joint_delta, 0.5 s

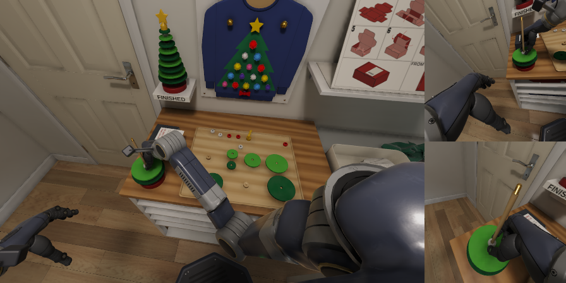R joints -38 28 15 87 0 -72 25, 529 71 98, -4 39 -92, 100 9 0, 8, tips 15 29 125, 15 61 126, 7 44 68, -10 41 60, -21 40 54. L joints -63 -45 89 134 61 -81 14, 332 272 167, 0 -26 -97, -100 0 0, 96, tips 15 12 123, 21 -106 124, 4 -106 125, -13 -107 122, -28 -104 102. Torso joints 619. Base. Head -22 50. Camera 104 -27 656, 60 -24 -77, -37 -93 0

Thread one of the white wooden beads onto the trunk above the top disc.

R500500500500499500500515t503486501i499506501m500500500r500500500l500500501 L499500500500500500500500
